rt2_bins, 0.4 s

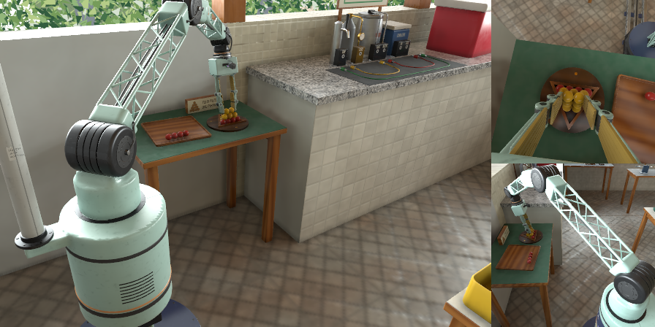R 636 -761 830, -22 0 -98, 0 100 0, 55. Base. Camera -972 215 1539, 72 -49 -48, -55 -84 3

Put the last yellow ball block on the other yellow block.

0 128 128 128 128 127 128 154 128 128 128
